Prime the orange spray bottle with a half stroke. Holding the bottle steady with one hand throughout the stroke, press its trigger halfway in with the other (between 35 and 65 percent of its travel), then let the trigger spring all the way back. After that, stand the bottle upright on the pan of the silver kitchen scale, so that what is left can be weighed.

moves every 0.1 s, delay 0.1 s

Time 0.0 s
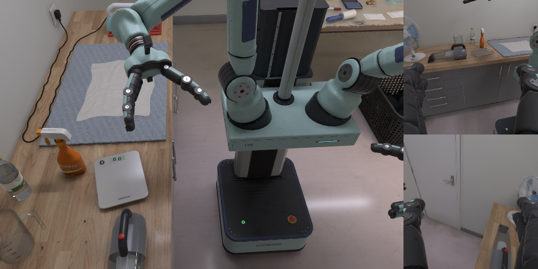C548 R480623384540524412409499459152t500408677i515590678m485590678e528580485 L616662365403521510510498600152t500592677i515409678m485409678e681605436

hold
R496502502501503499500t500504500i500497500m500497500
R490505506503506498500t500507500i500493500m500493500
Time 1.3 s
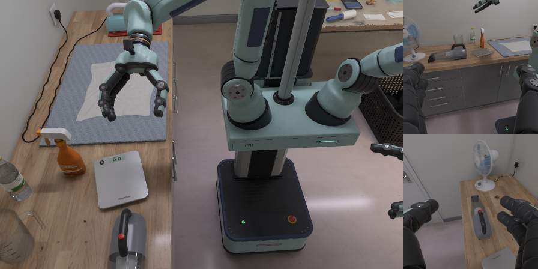C548 R454637396493543410403517515100t500434677i515557678m485557678e542581474 L616662365403521510510498600152t500592677i515409678m485409678e681605436

R475514512507518496500t500508500i500489500m500489500
R474514512507518496500t500509500i500495500m500495500
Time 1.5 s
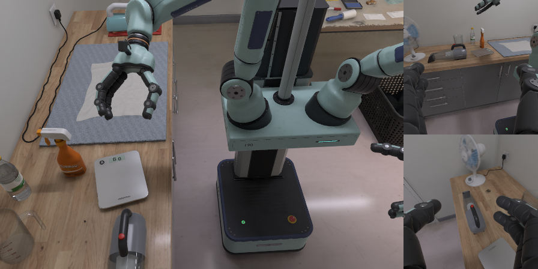C548 R448640399484547413406518528088t500439677i515550678m485550678e544582469 L616662365403521510510498600152t500592677i515409678m485409678e681605436

R474514513507517496500t500509500i500496500m500496500
R474513513507517496500t500509500e503503486
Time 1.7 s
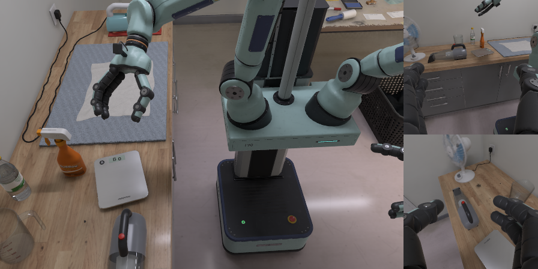C548 R443643402475552418411520540081t500445677i515548678m485548678e545583465 L616663365403521510510498600152t500592677i515409678m485409678e681605436

R474513512507517496500t500499500i500499500m500499500e502503489
R474513512507517496500t500505500i500494500m500494500e499502493
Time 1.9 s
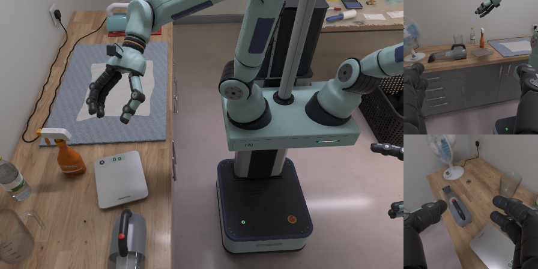C548 R435647405465558426419520554077t500447677i515547678m485547678e545583463 L616663365403521510510498600152t500592677i515409678m485409678e681605436

R474514512508517496500t500502500i500499500m500499500e497500497
R474513512507517496500t500505500e494499499
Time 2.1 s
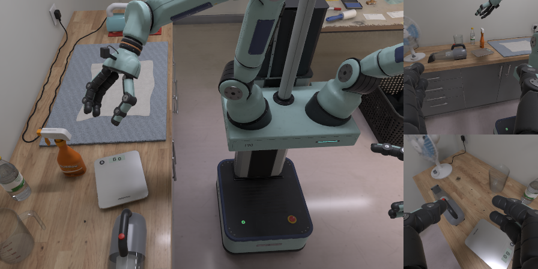C548 R431649407460562432424520562072t500450677i515544678m485544678e544583462 L616662365403521510510498600152t500592677i515409678m485409678e681605436

R474513512507517496500i500499500m500499500e492499498
R474513512507518496500t500503500i500501500m500501500e490500496
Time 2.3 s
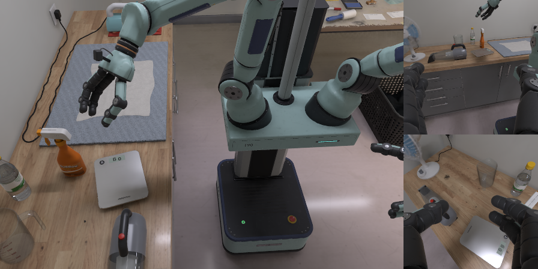C548 R425652410455566440433519572071t500451677i515545678m485545678e542583462 L616662365403521510510498600152t500592677i515409678m485409678e681605436

R473513511507518496500e488500492
R474514511507517496500t500501500e485501488
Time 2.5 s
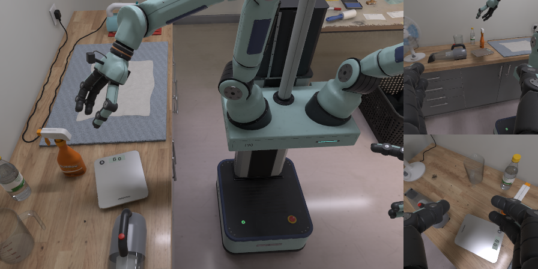C548 R418656413449571452446516583070t500453677i515545678m485545678e539583461 L616662365403521510510498600152t500592677i515409678m485409678e681605436

R473514511507517496500e483502485
R473514512507517496500e481504482
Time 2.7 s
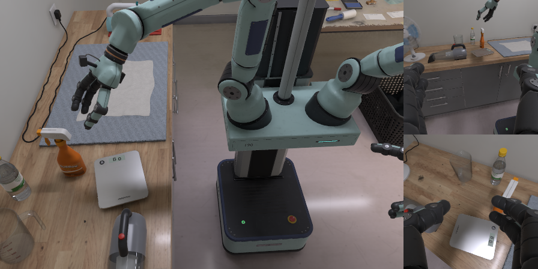C548 R414658415447574460454514588070t500453677i515545678m485545678e536583458 L616662365403521510510498600152t500592677i515409678m485409678e681605436

R474514512507517496500e480506480
R474513511507517496500e478506481
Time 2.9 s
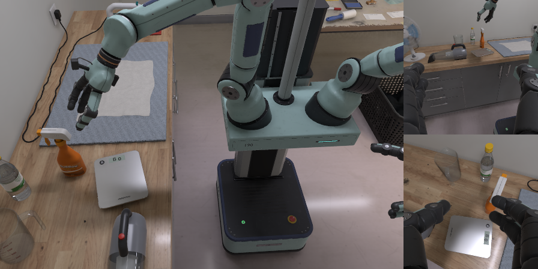C548 R408661417445578470465511593070t500453677i515545678m485545678e531584454 L616663365403521510509498600152t500592677i515409678m485409678e681605436

R477512510506515496500e476504490
R481510508505513497500e475500503
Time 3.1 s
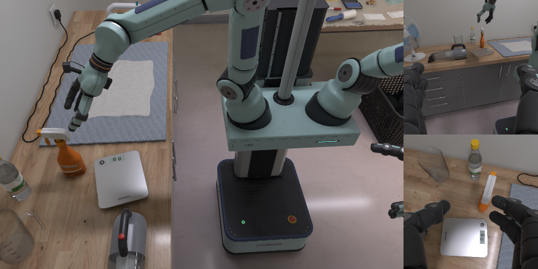C548 R402664420444581482478506597070t500453677i515545678m485545678e526585451 L616663365403521510509498600152t500592677i515409678m485409678e681605436

R484509507504511498500e475498513
R484507507504510498500e473498516
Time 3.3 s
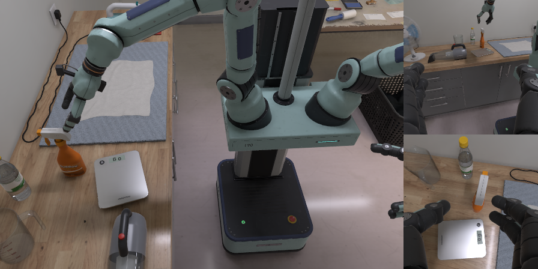C548 R400666421444582487484504599070t500453677i515545678m485545678e521585454 L616662365403521510510498600152t500592677i515409678m485409678e681605436

R484507507504510498500e471500518
R485507506504509498500e471501518
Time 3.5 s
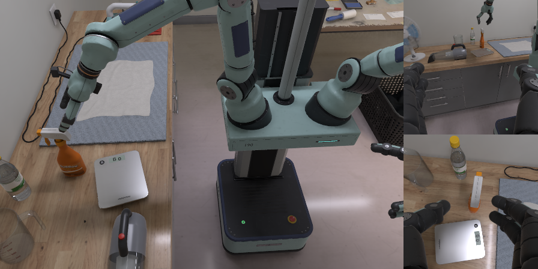C548 R396667423445583493491502600070t500453677i515545678m485545678e514585457 L616663365403521510510498600152t500592677i515409678m485409678e681605436

R491504504502506499500e482501512
hold
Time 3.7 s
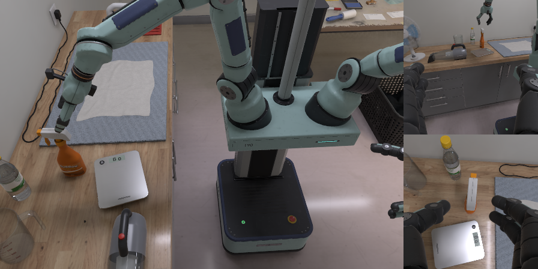C548 R394669424446584498496500600070t500453677i515545678m485545678e509585460 L615662365403521510510498600152t500592677i515409678m485409678e681605436

hold
hold
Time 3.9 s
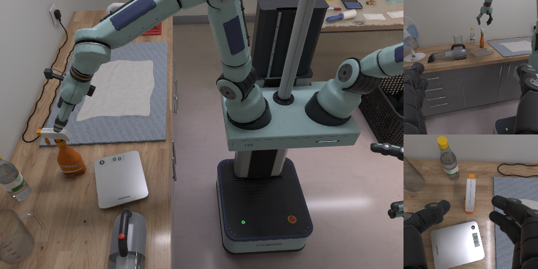C548 R394668424446584498496500600070t500453677i515545678m485545678e509585460 L616662365403521510510498600152t500592677i515409678m485409678e681605436

hold
R494510500t500504500i500497500m500497500
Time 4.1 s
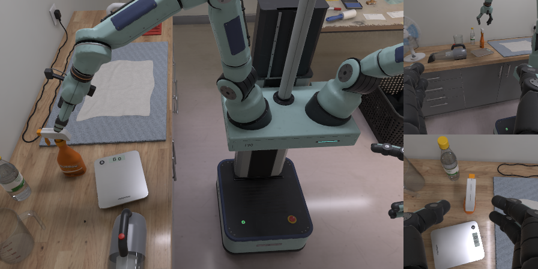C548 R394669424446584498496500600070t500453677i515545678m485545678e510585460 L616662365403521510510498600152t500592677i515409678m485409678e681605436

R489519500t500507500i500493500m500493500
R484527500t500510500i500490500m500490500
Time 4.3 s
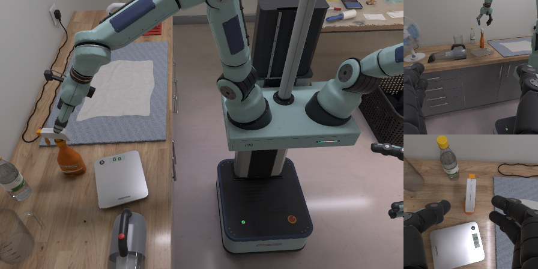C548 R391673424446584498496500600062t500457677i515541678m485541678e505586463 L616663365403521510510498600152t500592677i515409678m485409678e681605436

R483529500t500511500i500488500m500488500
R485527499t500503500i500498500m500498500
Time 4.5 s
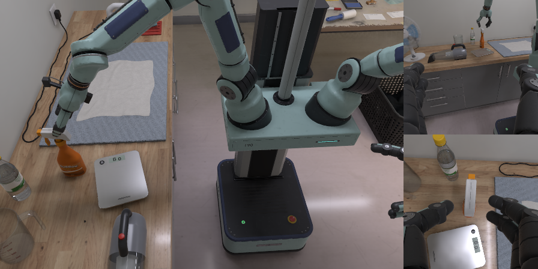C548 R388678424446584498496500600052t500462677i515536678m485536678e496587469 L616662365403521510510498600152t500592677i515409678m485409678e681605436

R487522499500501501500t500510498i500492499m500492499
R489518499t500502500i500498500m500498500e470512520
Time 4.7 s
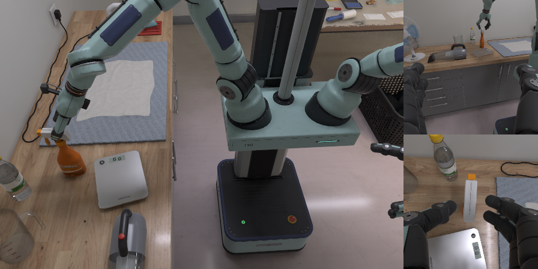C548 R385684424446584499497500600044t500467676i515533678m485533678e488590475 L616662365403521510510498600152t500592677i515409678m485409678e681605436

R490515499t500502500i500498500m500498500e480510510
R494510499t500509498i500493499m500493499e488506503
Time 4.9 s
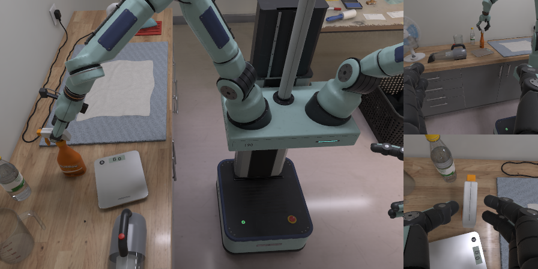C548 R383686423445584498497500600042t500467676i515532678m485532678e483592478 L616662365403521510510498600152t500592677i515409678m485409678e681605436

R498505500t500501500i500499500m500499500e496503501
Rt500504499i500497499m500497499
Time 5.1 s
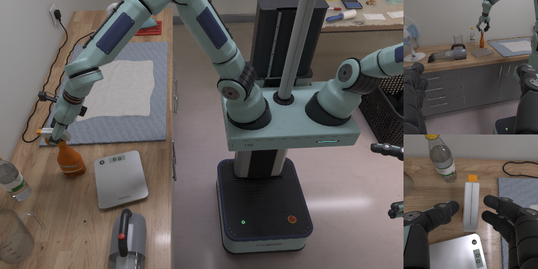C548 R383688423445584499497500600035t500472676i515529677m485529677e482593478 L616663365403521510510498600152t500592677i515409678m485409678e681605436

Rt500497502i500501501m500501501
Rt500502501i500497501m500497501
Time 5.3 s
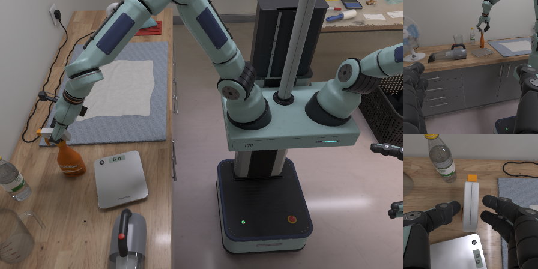C548 R383688423445584499497500600036t500471676i515529678m485529678e482593478 L616662365403521510510498600152t500592677i515409678m485409678e681605436

Rt500503501i500497501m500497501
Rt500505500i500495500m500495500
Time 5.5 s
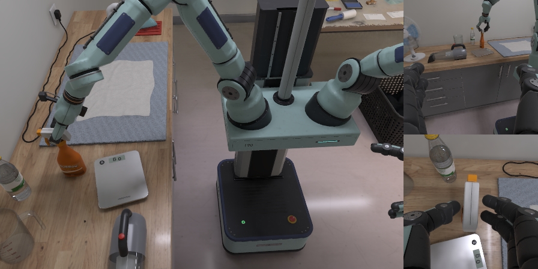C548 R383688423445584499497500600031t500473677i515527678m485527678e482593478 L616662365403521510510498600152t500592677i515409678m485409678e681605436

Rt500505500i500494500m500494500
Rt500505500i500494500m500494500
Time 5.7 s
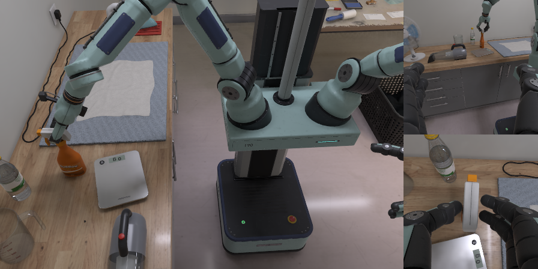C548 R383688423445584499497500600025t500476677i515524678m485524678e482593478 L616662365403521510510498600152t500592677i515409678m485409678e681605436

Rt500505500i500495500m500495500
Rt500501500i500494500m500494500
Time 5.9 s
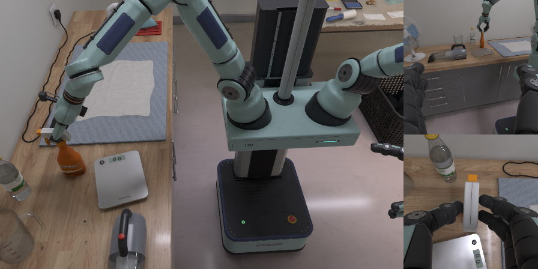C548 R383688423445584498497500600021t500477677i515521679m485521679e482593478 L616662365403521510510498600152t500592677i515409678m485409678e681605436

Rt500502499i500499499m500499499
Rt500510496i500493497m500493497
Rt500519492i500488495m500488495
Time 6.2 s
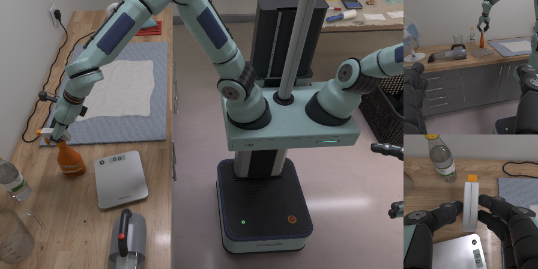C548 R383688423445584499497500600021t500477677i515520678m485520678e482593478 L616662365403521510510498600152t500592677i515409678m485409678e681605436

Rt500523490i500483494m500483494
hold
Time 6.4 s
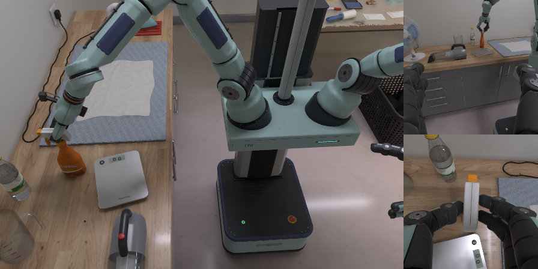C548 R383688423445584499497500600018t500479676i515520678m485520678e482593478 L616662365403521510510498600152t500592677i515409678m485409678e681605436

Rm500483494
Ri500484494
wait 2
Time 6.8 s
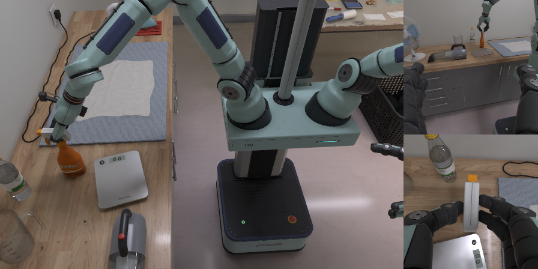C548 R383688423445584499497500600018t500479676i515520678m485520678e482593478 L616662365403521510510498600152t500592677i515409678m485409678e681605436

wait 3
R500498501
hold
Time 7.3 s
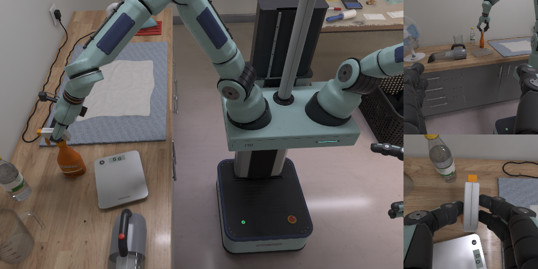C548 R383688423445584499497500600018t500479676i515520678m485520678e482593478 L616662365403521510510498600152t500592677i515409678m485409678e681605436

hold
hold
R501491500
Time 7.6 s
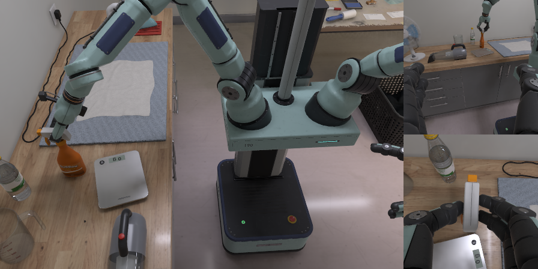C548 R383688424445584499497500600018t500479676i515520678m485520678e482593478 L616662365403521510510498600152t500592677i515409678m485409678e681605436

R501483499 L498500501
R502471499500499500500 L489498504
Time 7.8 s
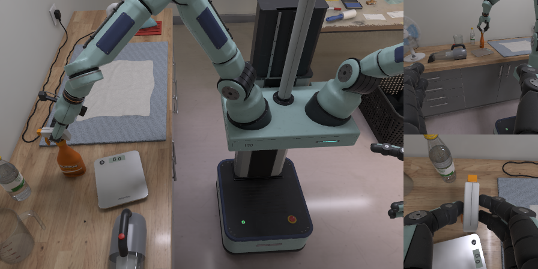C548 R383686424445584499497500600018t500479676i515520678m485520678e484592477 L615662365403521510510498600152t500592677i515409678m485409678e681605436

R505462499500497500500 L476497507500501499500
R510453498500493499500e533485488 L462495512499501497500
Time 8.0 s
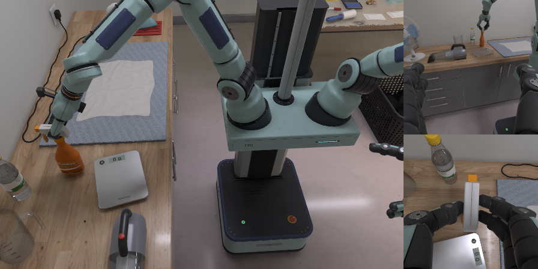C548 R383678423445584497495500600018t500479676i515520678m485520678e489590474 L611662366403521510510498599152t500592677i515409678m485409678e679604437

R517451497501490499500e535486493 L454495514499501497500
R524450495501484499500 L449494516499501497500
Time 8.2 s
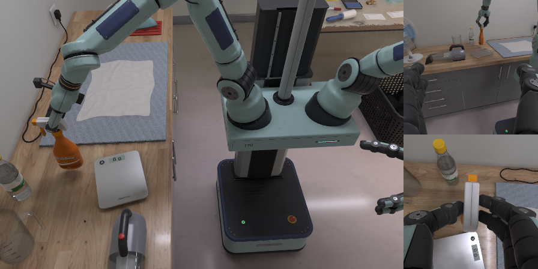C548 R385673423446584496493500600018t500479676i515520678m485520678e494587473 L604661368403523511511498599152t500592677i515409678m485409678e676601438

R531448494501480499500 L449494516499502497500
R534456493501479499500 L451494515499501497500
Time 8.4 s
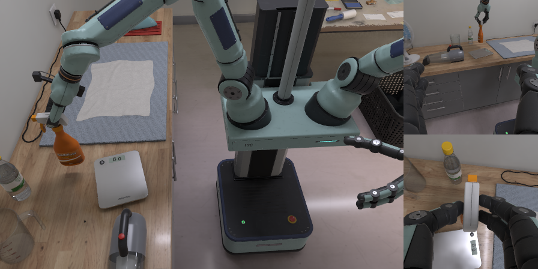C548 R391661421447584489477499597018t500479676i515520678m485520678e504584472 L590660372404526512513499599152t500592677i515409678m485409678e672599440

R531471494501480499500 L450494515499501497500
R526480495501481498500 L446494516499501497500
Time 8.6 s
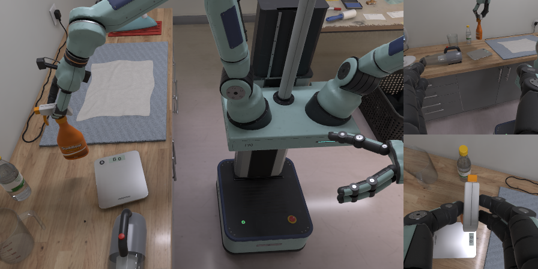C548 R398654420450585482464498593018t500479676i515520678m485520678e511583474 L580659375405528513513499599152t500592677i515409678m485409678e668597441

R526481495502481498500 L446494516499501497500
R528482494502481498500 L449494515499501497500
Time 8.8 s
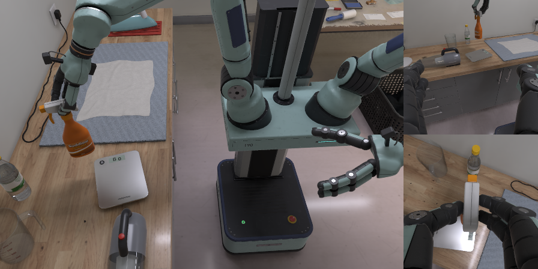C548 R402652419453585477454498589018t500479676i515520678m485520678e514582476 L571658377405529514514499599152t500592677i515409678m485409678e664595441

R528483494501481499500 L450494515499501497500
R526486494501481499500 L448494515499501497500
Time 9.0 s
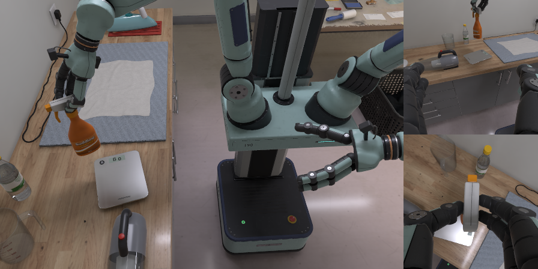C548 R408648418457586472443498582018t500479676i515520678m485520678e518581478 L560657380406532515515499599152t500592677i515409678m485409678e659594441

R525488495502481498500 L448494515499501497500
R525490495502481498500 L449494515499501497500e472496501
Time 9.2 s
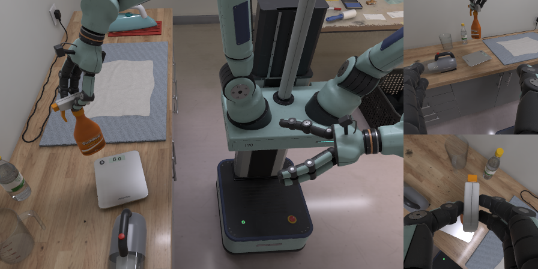C548 R415645416463586466429497571018t500479676i515520678m485520678e519581481 L546655384407534516517499599152t500592677i515409678m485409678e654594441

R525491494501481499500 L449494515499501497500
R525492494501481499500 L448494516499501497500
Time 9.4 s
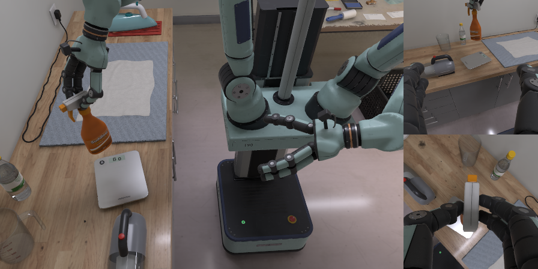C548 R419644415467587463423497563018t500479676i515520678m485520678e520581483 L538654386408536517518499598152t500592677i515409678m485409678e648593441

R525493495502481498500 L448494515499500497500
R525493495502481498500 L449494515499500497500
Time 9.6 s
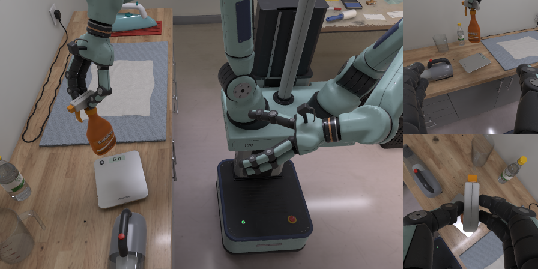C548 R425642413474588459413497549018t500479676i515520678m485520678e521581485 L524653390410539517519500598152t500592677i515409678m485409678e642593440

R525494494501481498500 L449493515499501498500
R524495494501481499500 L448494515499501498500
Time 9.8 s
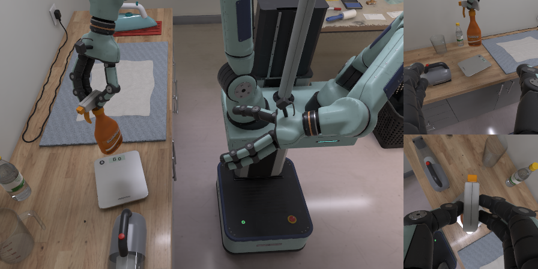C548 R429641412479588458408497540018t500479676i515520678m485520678e521581487 L516652393410540518519500598152t500592677i515409678m485409678e635594440

R524497494501481499500 L448494515499501497500
R524497494502481498500 L448494516499501497500
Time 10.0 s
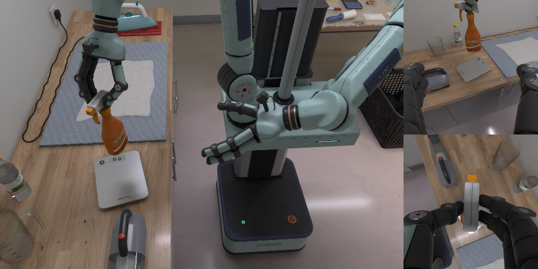C548 R436641411487588455403497523018t500479676i515520678m485520678e520581489 L503651396412543519521500598152t500592677i515409678m485409678e627595440

R524497494502482498500 L448494516499501498500
R523497494501482498500e496501501 L449498516499500498500e459509506
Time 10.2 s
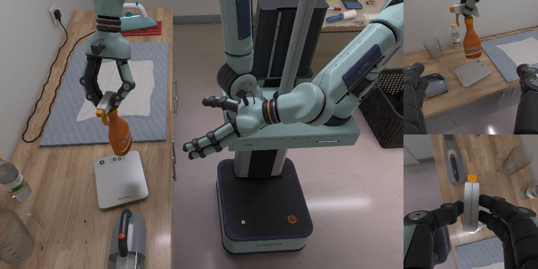C548 R440640410492589455401498513018t500479676i515520678m485520678e519581490 L494650399413544520522500598152t500592677i515409678m485409678e619597440

R522497495501483499500 L450502517499500498500e459511507
R518497496501486499500 L452507519e461513506
